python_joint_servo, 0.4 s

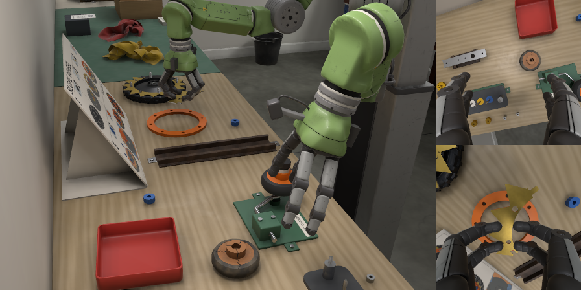R joints 0 -22 41 81 136 126 -6, 417 -191 896, 0 1 -100, -79 61 1, 16, tips 18 -17 131, 18 15 131, -18 16 131, -18 -17 131. L joints 54 12 12 101 136 149 147, 399 528 1030, 32 -1 -95, -26 -96 -8, 126, tips 18 74 147, 18 -74 147, -18 -74 147, -18 74 147. Torso joints 842. Base. Camera 677 1061 1438, -25 -84 -48, -96 28 1
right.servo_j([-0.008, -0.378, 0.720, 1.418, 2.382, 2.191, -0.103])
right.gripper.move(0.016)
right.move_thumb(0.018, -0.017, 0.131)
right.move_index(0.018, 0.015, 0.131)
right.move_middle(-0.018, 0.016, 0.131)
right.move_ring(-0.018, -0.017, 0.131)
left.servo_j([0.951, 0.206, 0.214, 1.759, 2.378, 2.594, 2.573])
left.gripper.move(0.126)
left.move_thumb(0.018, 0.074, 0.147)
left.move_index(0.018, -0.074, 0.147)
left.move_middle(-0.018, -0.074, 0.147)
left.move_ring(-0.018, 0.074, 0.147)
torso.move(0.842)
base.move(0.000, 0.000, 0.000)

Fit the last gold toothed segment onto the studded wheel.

right.servo_j([0.275, -0.288, 0.687, 1.359, 2.374, 2.189, -0.001])
right.gripper.move(0.001)
right.move_thumb(0.018, -0.011, 0.128)
right.move_index(0.018, 0.005, 0.125)
right.move_middle(-0.018, 0.005, 0.125)
right.move_ring(-0.018, -0.005, 0.125)
